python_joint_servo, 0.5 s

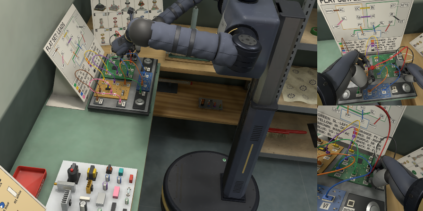R joints 37 70 -72 106 24 -29 82, 502 -303 839, 10 31 -95, 99 -14 6, 0, tips 15 36 124, 16 54 126, 6 45 63, -10 43 56, -22 42 51. L joints 97 2 -116 90 -116 48 -50, 515 -154 970, -15 -52 -84, -93 -20 29, 2, tips 18 -34 106, 19 -57 107, 7 -45 63, -11 -43 56, -22 -42 51. Torso joints 756. Base. Camera 308 1279 1899, 1 -76 -65, -99 -8 7
right.servo_j([0.642, 1.214, -1.256, 1.855, 0.421, -0.514, 1.429])
right.gripper.move(0.000)
right.move_thumb(0.015, 0.036, 0.124)
right.move_index(0.016, 0.054, 0.126)
right.move_middle(0.006, 0.045, 0.063)
right.move_ring(-0.010, 0.043, 0.056)
right.move_little(-0.022, 0.042, 0.051)
left.servo_j([1.702, 0.028, -2.029, 1.577, -2.018, 0.842, -0.870])
left.gripper.move(0.002)
left.move_thumb(0.018, -0.034, 0.106)
left.move_index(0.019, -0.057, 0.107)
left.move_middle(0.007, -0.045, 0.063)
left.move_ring(-0.011, -0.043, 0.056)
left.move_little(-0.022, -0.042, 0.051)
torso.move(0.756)
base.move(0.000, 0.000, 0.000)

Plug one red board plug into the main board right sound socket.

right.servo_j([0.617, 1.196, -1.245, 1.837, 0.375, -0.513, 1.457])
right.gripper.move(0.001)
right.move_thumb(0.016, 0.047, 0.120)
right.move_index(0.018, 0.043, 0.121)
left.servo_j([1.701, 0.027, -2.029, 1.573, -2.016, 0.841, -0.874])
left.gripper.move(0.000)
left.move_thumb(0.018, -0.039, 0.104)
left.move_index(0.020, -0.051, 0.103)
left.move_ring(-0.011, -0.043, 0.055)
left.move_little(-0.022, -0.041, 0.051)
